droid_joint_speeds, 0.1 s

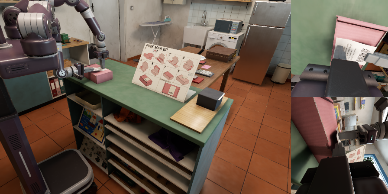R joints -63 75 31 87 58 -88 -79, 406 69 83, 99 7 -15, 15 1 99, 0. L joints -15 58 12 82 0 27 -71, 499 77 78, 0 0 -100, -100 -7 0, 0. Torso joints 880. Base. Camera -125 -1046 551, 60 62 -50, 74 -68 4

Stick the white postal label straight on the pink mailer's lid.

[-0.01, 0.00, 0.01, 0.00, 0.01, 0.00, 0.01, 1.00, -0.05, -0.26, 0.12, 0.32, -0.01, -0.18, 0.05, 1.00, 0.001, 0.000, 0.000, 0.00]
